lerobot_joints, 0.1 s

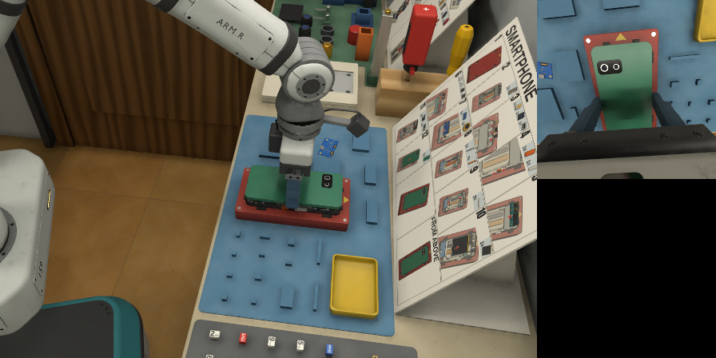R joints 1 31 100 0 50 18, 603 -12 52, 0 0 -100, -33 -94 0, 75. Torso joints 355. Base. Camera 428 -581 681, 15 67 -72, 98 -20 2
{"j1.pos": 1.3, "j2.pos": 30.9, "j3.pos": 99.6, "j4.pos": -0.1, "j5.pos": 49.6, "j6.pos": 18.0, "grip.pos": 69, "t1.pos": 355.0, "forward.pos": 0.0, "left.pos": 0.0, "turn_left.pos": 0.0}

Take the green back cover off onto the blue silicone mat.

{"j1.pos": 1.8, "j2.pos": 30.4, "j3.pos": 100.1, "j4.pos": -0.1, "j5.pos": 49.7, "j6.pos": 17.5, "grip.pos": 64, "t1.pos": 355.1, "forward.pos": 0.2, "left.pos": 0.0, "turn_left.pos": 0.0}
